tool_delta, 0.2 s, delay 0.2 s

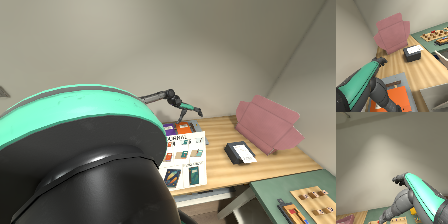R 546 -27 -248, 34 60 73, 94 -24 -24, 96, tips 15 -12 123, 21 106 124, 4 106 125, -13 107 122, -28 104 102. L 136 481 517, 17 95 -28, -94 8 -33, 96, tips 16 36 106, 21 -130 107, 4 -130 108, -13 -131 104, -30 -124 85. Base. Head 58 38. Camera 693, 0 62 79, 100 0 0

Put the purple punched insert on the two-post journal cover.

R500500500 L425569533495477508500t500500501i500500501m500500500l500499499 B500500500 E499500
